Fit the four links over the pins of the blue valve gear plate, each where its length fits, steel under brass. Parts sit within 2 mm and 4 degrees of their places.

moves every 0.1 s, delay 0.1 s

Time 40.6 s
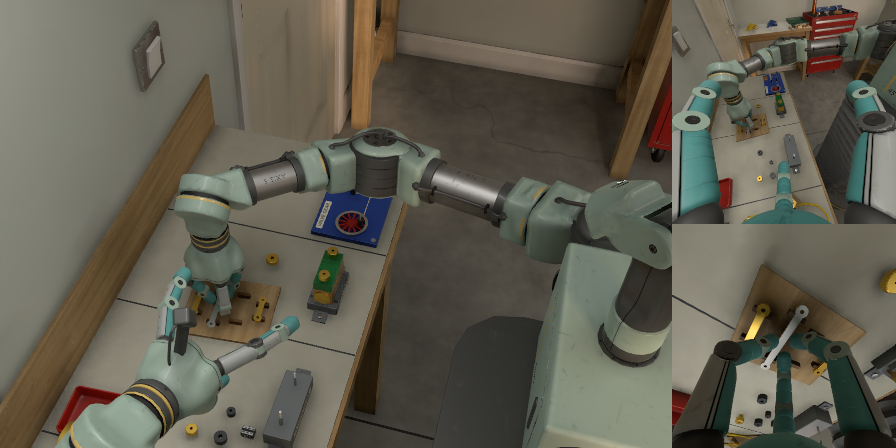C548 R453783463500600500598500482016t500484646i514508646m486508647e519728488 L470706393540534585587457476142t500582647i571459647m429459647e480740313

hold
Rt500505500i496498500m504497500
hold
Rt500505500i496498500m504497500
Ri496497500m505497500
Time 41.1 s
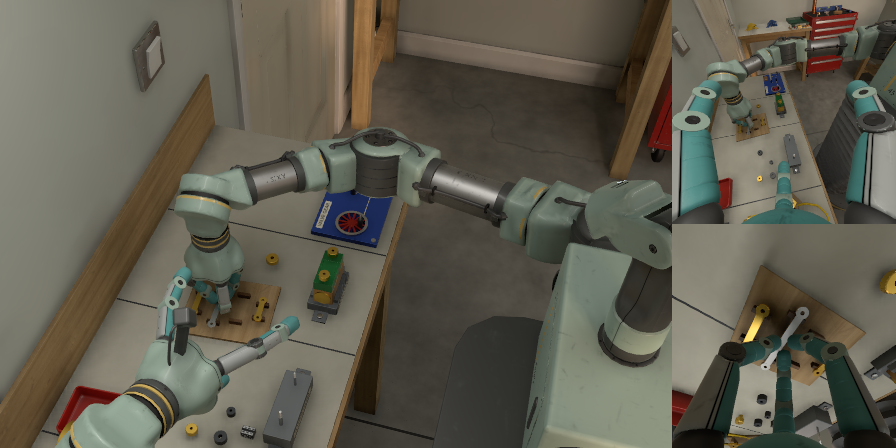C548 R453783463500600500598500482009t500488647i511506647m489506647e519728488 L470706393540534585587457476142t500582647i571459647m429459647e480740313

Rt500499500i496497500m505497500
Ri495497500m501499500
Ri495497499m500500499
Rt500508497i491495494m510494494
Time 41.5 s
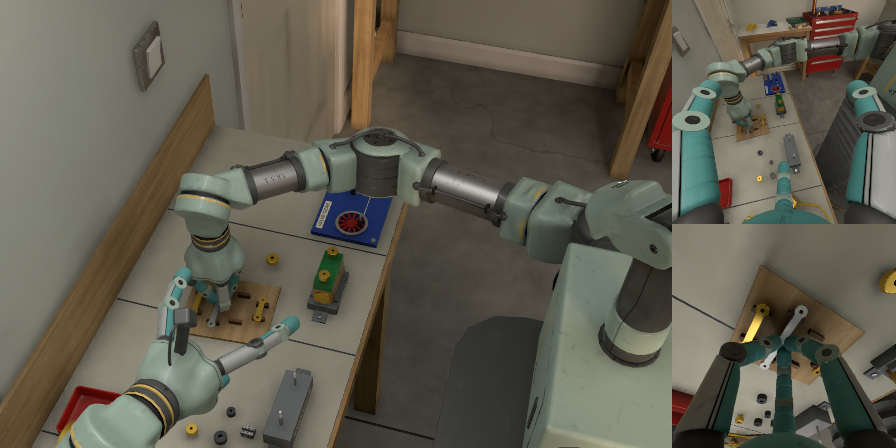C548 R453783463500600500598500482004t500488647i507504647m492505647e519728488 L470706393540534585587458476142t500582647i571459647m429459647e480740313

Rt500517491i481489485m521488485
R502499500t500524485i474484475m529483475
R502497500i474484476m528484476
R504488502500500501500
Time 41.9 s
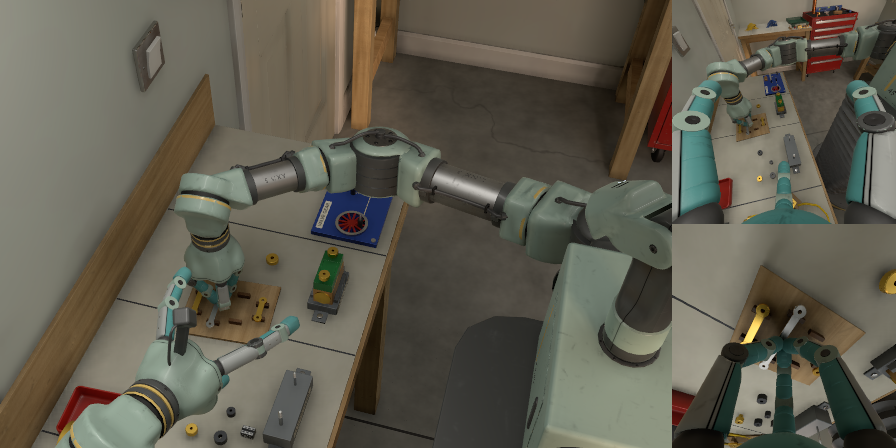C548 R453783463500600500598500482000t500490646i504503645m494503646e519728488 L470706393540534585587457476142t500582647i571459647m429459647e480740313

R507479505500500503500
R516468512502501508500
R526464520504501515500e531495540
R535467527506501522500
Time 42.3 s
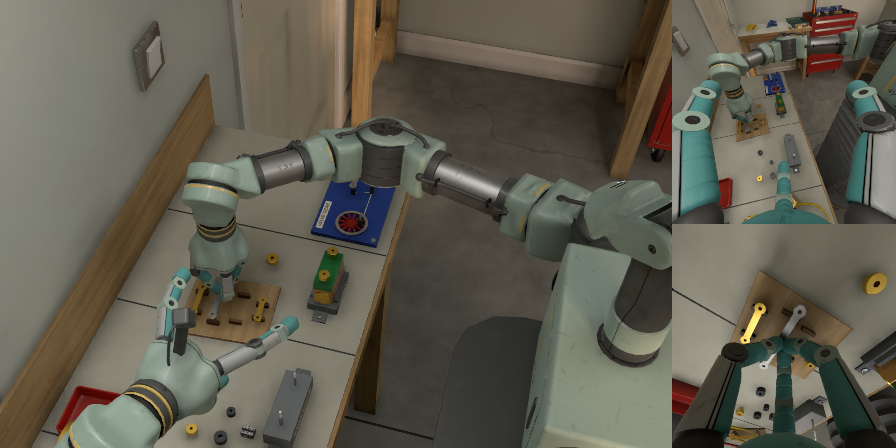C548 R456777465496600501598505482000t500490646i504503645m494503646e522726492 L470706393540534585587457476142t500582647i571459647m429459647e480740313

R541473532508501528500
R546479537510502530500
R551483539512502529500
R557486544511503521500
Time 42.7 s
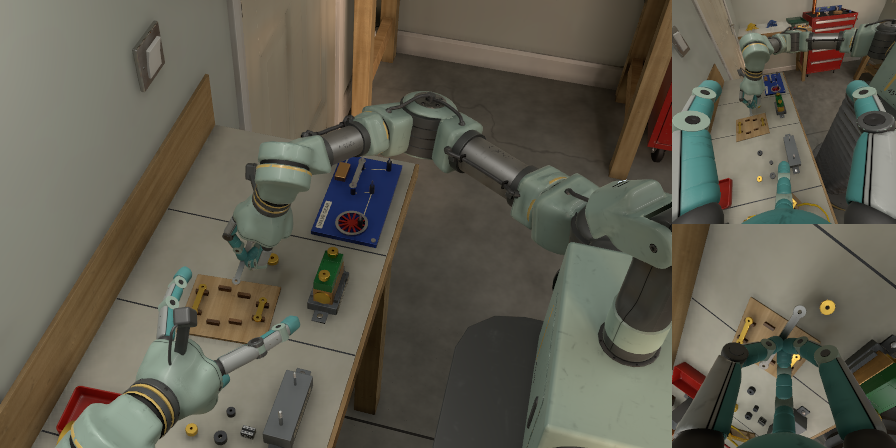C548 R469768478463592512591538482000t500490646i504503645m494503646e544728514 L470706393540534585587458476142t500582647i571459647m429459647e480740313

R561489547510503512500
R563491551508504503500
R563495552505505495500
R560498551499504485500
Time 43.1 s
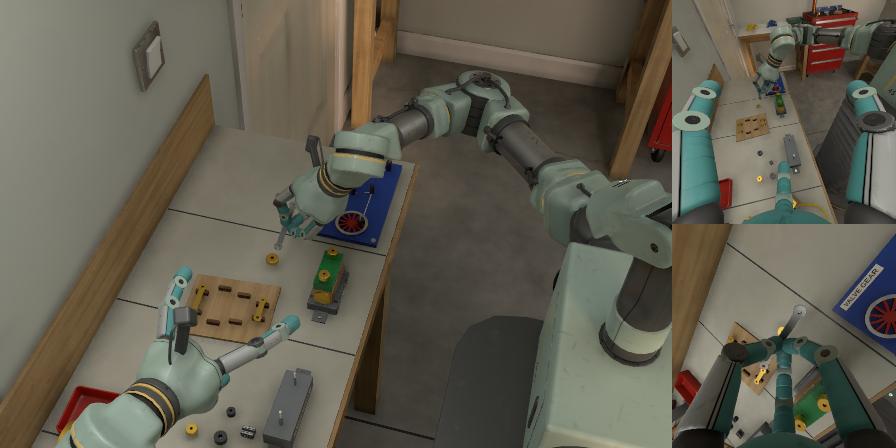C548 R488765494456587523586548483000t500490646i504503645m494503646e567726525 L470706393540534585587458476142t500582647i571459647m429459647e480740313

R555501549493504478500
R550503545487503473500
R546506542484502472500
R543510539483501475500
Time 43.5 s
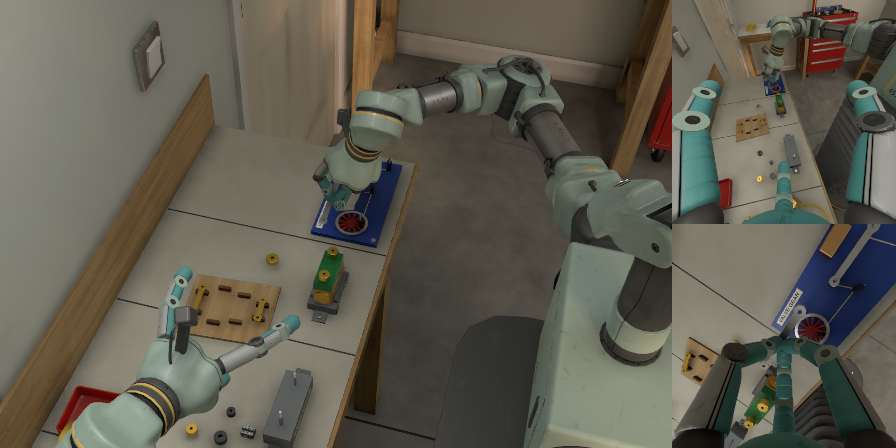C548 R503766508477596517594527477000t500490646i504503645m494503646e578723528 L470706393540534585587458476142t500582647i571459647m429459647e480740313

R539513535485501480500
R530516526490501487500
R521517517494500492500
R512513508
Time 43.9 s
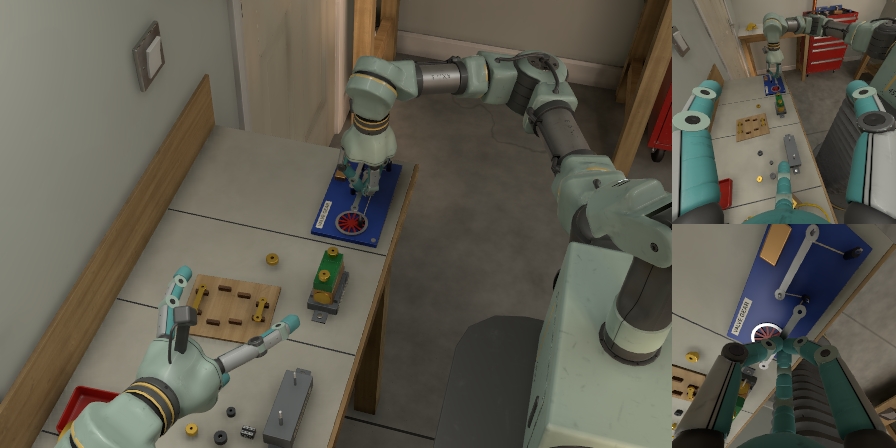C548 R516772519499600501596502474000t500490646i504503645m494503646e586722529 L470706393540534585587458476142t500582647i571459647m429459647e480740313

hold
hold
hold
hold
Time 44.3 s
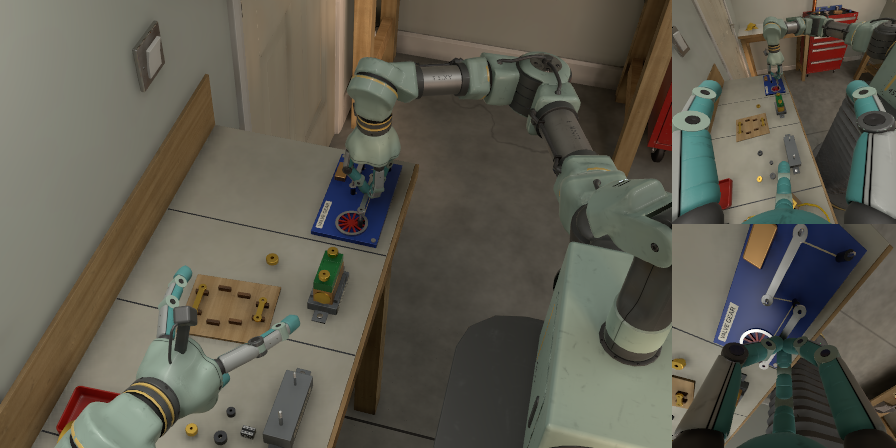C548 R517774520500600500597500474000t500490646i504503645m494503646e587722530 L470706393540534585587457476142t500582647i571459647m429459647e480740313

hold
hold
R500498498
hold
hold
R500498498
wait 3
R501499499500500501500
R501500499500500502500
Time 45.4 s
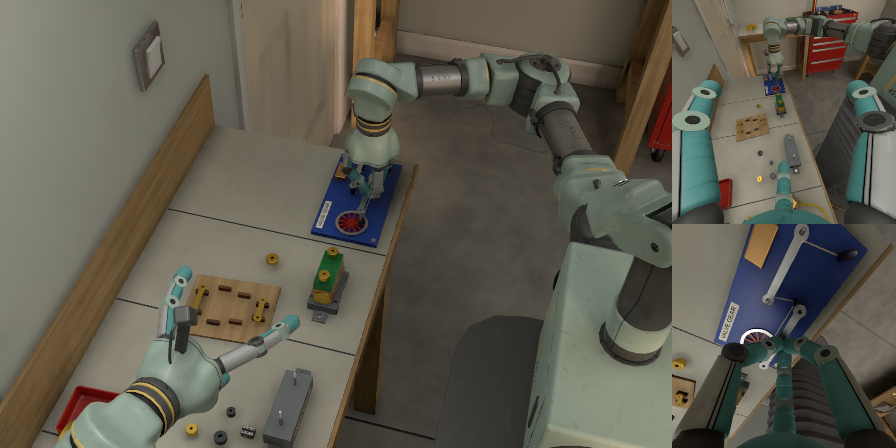C548 R517774520500600500597500474000t500490646i504503645m494503646e586722529 L470706393540534585587457476142t500582647i571459647m429459647e480740313

R502501499501501503500
R502502499501501504500
R502503499
R501504499500500502500
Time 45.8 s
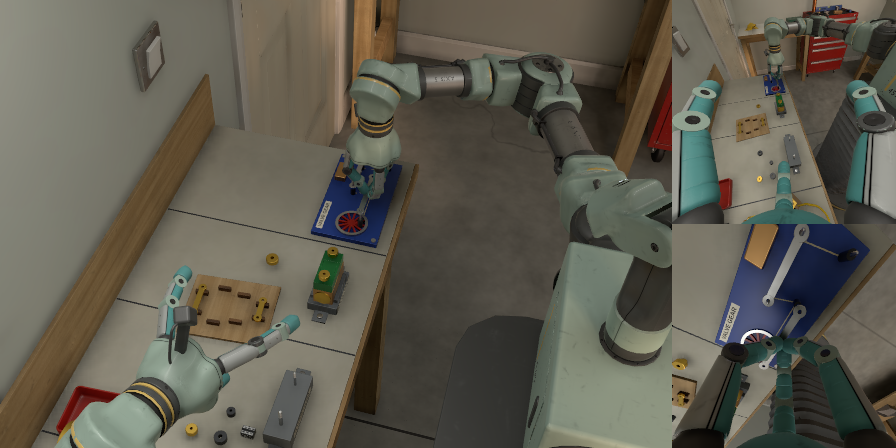C548 R517775520498600501596502473000t500490646i504503645m494503646e588723530 L470706393540534585587457476142t500582647i571459647m429459647e480740313

R501505499
R501505499
R501506499
R501506499
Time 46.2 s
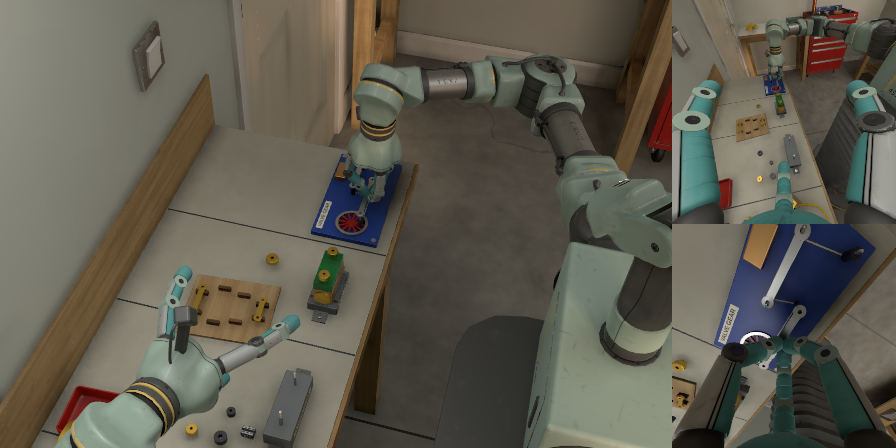C548 R517777520496600500596504473000t500490646i504503645m494503646e589723530 L470706393540534585587457476142t500582647i571459647m429459647e480740313

R501506498
R501505498
R501504498
hold
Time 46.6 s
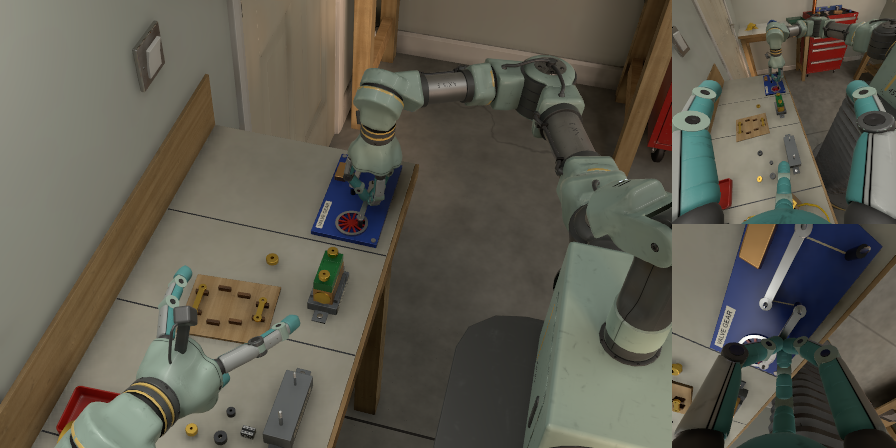C548 R517779520496600500596504473000t500490646i504503645m494503646e589724530 L470706393540534585587457476142t500582647i571459647m429459647e480739313

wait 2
Rt500522486i475485478m527484477
Rt500515491i483490486m518489486
Rt500503497i498498496m503498496
Rt500494501i508504501m493504501
Rt500493501i509504501m492504501
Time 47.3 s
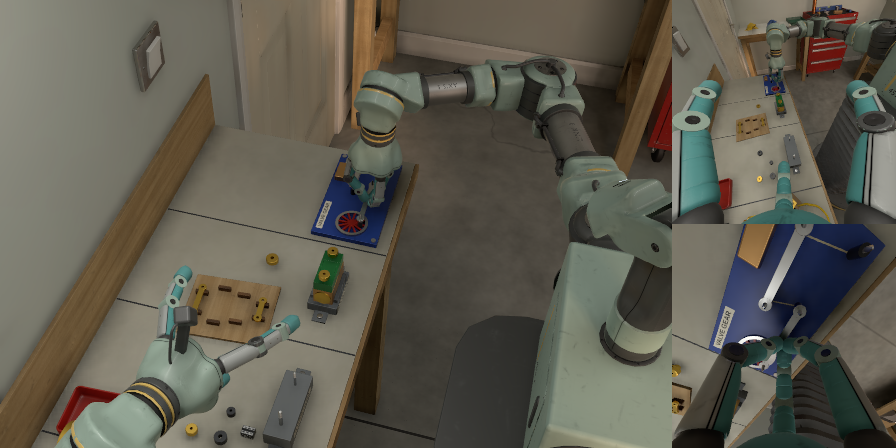C548 R517780520496600501596504473000t500490646i505504645m494504645e589724530 L470706393540534585587457476142t500582647i571459647m429459647e480740313

Rt500492502i507504502m493504502
Rt500493502
R500499500t500497501
R500496499t500501500
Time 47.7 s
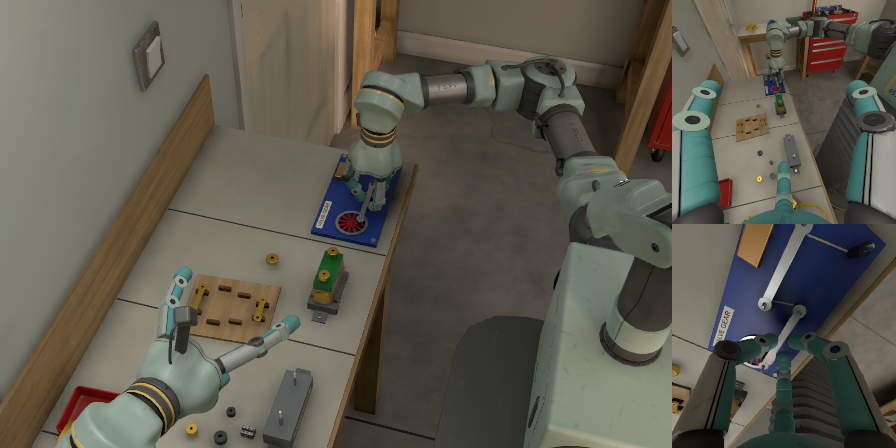C548 R517780519496600501596504473016t500483647i513507646m487507646e589724530 L470706393540534585587457476142t500582647i571459647m429459647e480740313

R500489498
R498479495501500501500
R492469487504500504500
R486463478509499508500
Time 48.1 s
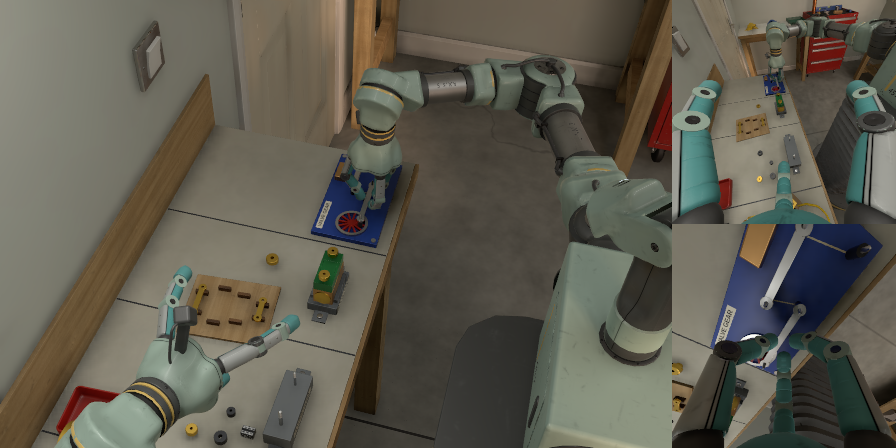C548 R517778519496600501596504473016t500483647i514508646m486508647e589724530 L470706393540534585587457476142t500582647i571459647m429459647e480739313

R479464467514499515500
R473468459517499520500
R469474452517499524500
R465480448514498525500
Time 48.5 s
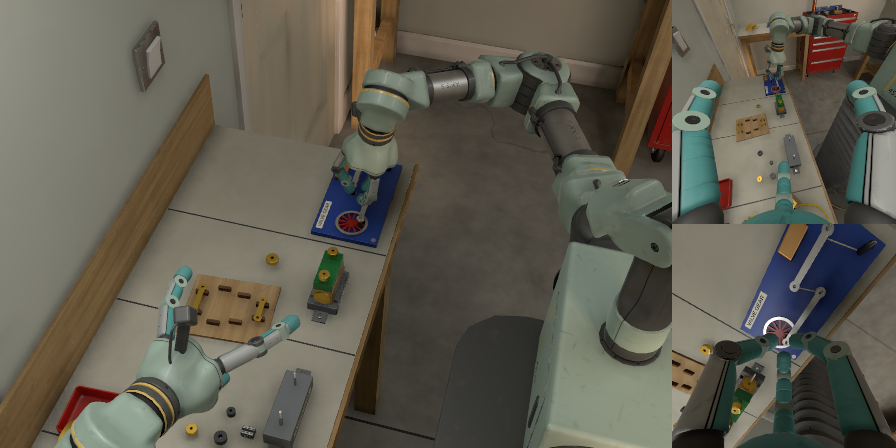C548 R511767511483598513595520476016t500484647i514508646m486508647e585722529 L470706393540534585587457476142t500582647i571459647m429459647e480739313

R460485442508496522500
R456491439502495516500
R453496436497495509500
R452501436493495502500
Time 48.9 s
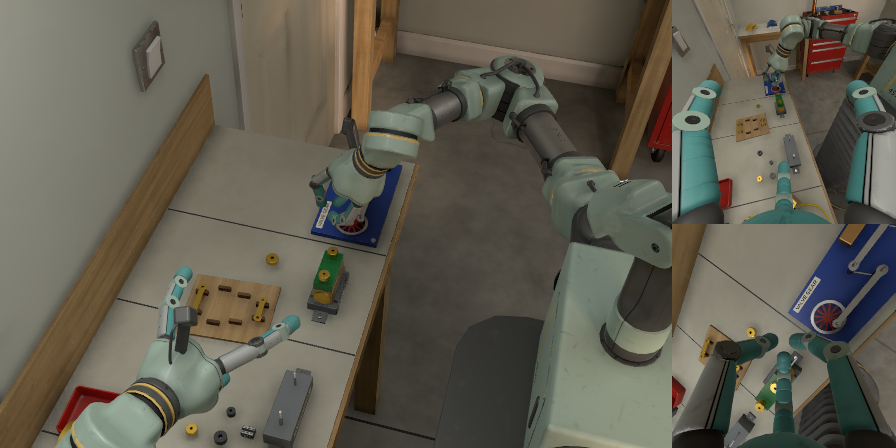C548 R498762495460589523588544482016t500484647i514508646m486508647e573723527 L470706393540534585587458476142t500582647i571459647m429459647e480739313

R454506440490496491500
R457510445488496482500
R461515451487497475500
R465520456488498472500
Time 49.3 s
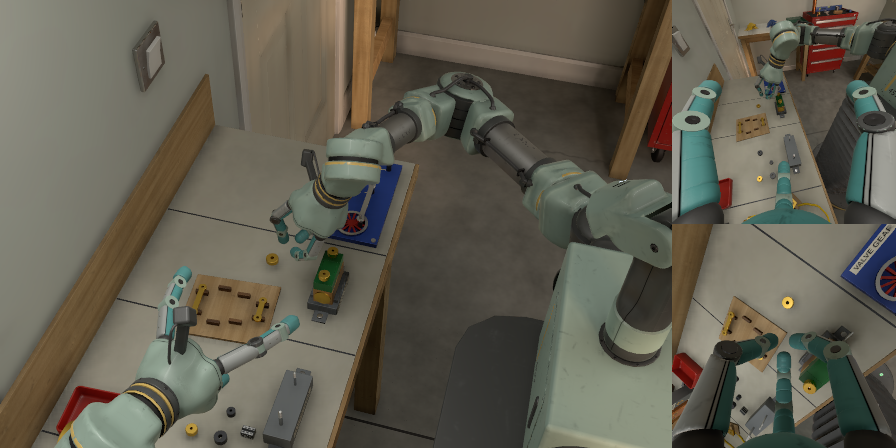C548 R483764475464592513591538483016t500484647i514508646m486508647e551725518 L470706393540534585587457476142t500582647i571459647m429459647e480739313

R471527463491499473500
R477532470494499477500
R485532480496499485500
R492527488498499492500
